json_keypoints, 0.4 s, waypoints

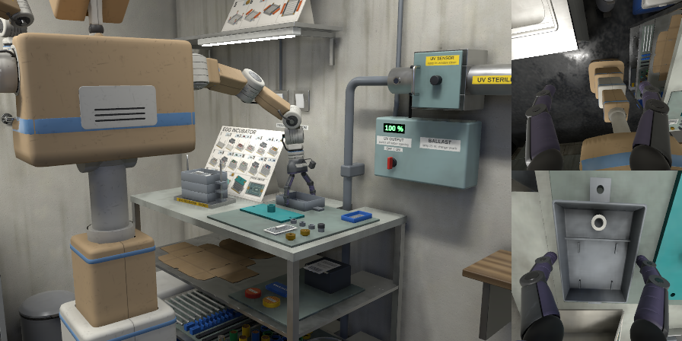R 69 -733 35, -14 -1 -99, -7 100 0, 123, tips 0 -70 146, 0 69 147. L 431 124 398, 1 0 -100, -1 -100 0, 126, tips 0 75 146, 0 -74 147. Base. Camera -1263 429 458, 80 -58 -18, -59 -81 -1
{"right": {"points": [85.2, -732.1, 153.6, 73.7, -804.7, 34.8, 63.3, -661.9, 34.8], "thumb": [0.0, -70.3, 145.9], "index": [0.0, 69.4, 146.8]}, "left": {"points": [430.2, 124.5, 518.0, 430.0, 51.0, 398.3, 431.6, 197.1, 397.8], "thumb": [0.0, 74.5, 146.0], "index": [0.0, -74.1, 146.5]}, "base": [0.0, 0.0, 0.000]}

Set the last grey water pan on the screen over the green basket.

{"right": {"points": [86.1, -731.3, 153.8, 74.5, -801.0, 35.0, 64.4, -664.1, 35.0], "thumb": [0.0, -64.4, 145.9], "index": [0.0, 64.4, 146.8]}, "left": {"points": [430.1, 124.0, 518.0, 429.9, 50.6, 398.2, 431.3, 196.7, 397.8]}, "base": [0.1, 0.0, 0.000]}
